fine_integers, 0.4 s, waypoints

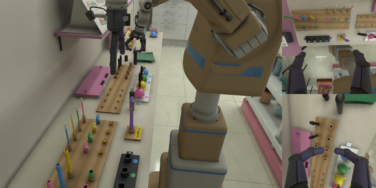R 393 -533 143, 24 -7 -97, -97 -13 -23, 25, tips 0 -20 129, 0 21 130. L 342 225 409, 0 0 -100, 0 -100 0, 126, tips 0 75 146, 0 -74 147. Base. Camera 216 854 677, 7 -85 -52, -99 -10 3
39295,-53269,14333,-22547,19985,-3404,2458,0,-2049,12950,0,2069,13025,34211,22475,40866,-31410,-8,22,12610,0,7457,14601,0,-7404,14655,0,0,0

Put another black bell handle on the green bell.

45536,-53167,11730,-28876,10662,-4892,2425,0,-2044,12950,0,2046,13019,34166,22456,40884,-31407,-7,27,12610,0,7457,14601,0,-7404,14655,-1,-8,2
